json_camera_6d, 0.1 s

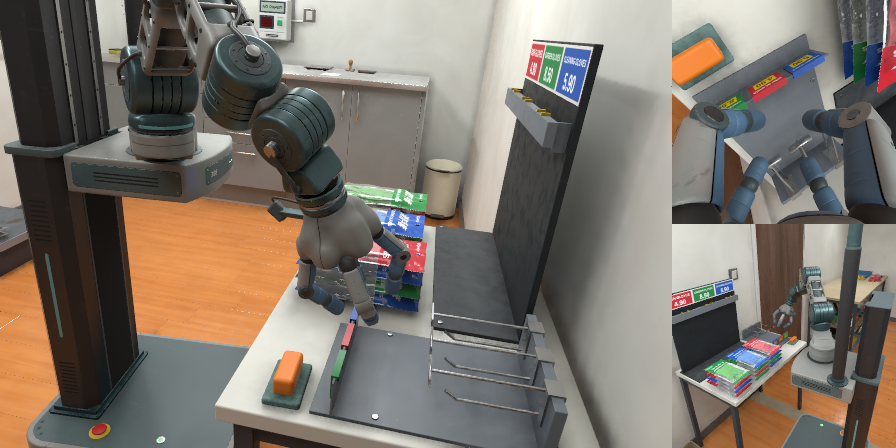R 38 97 666, 32 77 55, 93 -35 -5, 60, tips 0 -40 157, 40 0 157, 0 40 157, -40 0 158. Base. Camera 489, 7 -92 -38
{"arm": {"position": [0.038, 0.097, 0.666], "rotation": [-0.156, -0.533, 0.832, 0.934, -0.353, -0.051], "gripper": 0.060, "thumb": [0.000, -0.040, 0.157], "index": [0.040, 0.000, 0.157], "middle": [0.000, 0.040, 0.157], "ring": [-0.040, 0.000, 0.158]}, "base": [0.000, 0.000, 0.000]}

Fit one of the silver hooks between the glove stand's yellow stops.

{"arm": {"position": [0.075, 0.086, 0.669], "rotation": [-0.032, -0.575, 0.817, 0.903, -0.368, -0.223], "gripper": 0.060, "thumb": [0.000, -0.040, 0.157], "index": [0.040, 0.000, 0.157], "middle": [0.000, 0.040, 0.157], "ring": [-0.040, 0.000, 0.157]}, "base": [0.000, 0.000, 0.000]}
